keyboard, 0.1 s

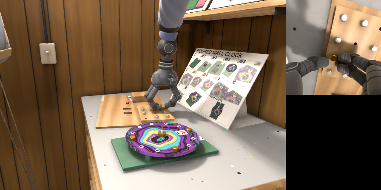R 86 313 917, -5 100 7, -96 -3 -29, 19, tips 0 -21 158, 15 20 160, -15 20 160. Camera 337, 0 27 96, 100 0 0

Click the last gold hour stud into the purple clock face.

> x7 thumb 0 6 0 index 0 -6 -1 middle 0 -5 0
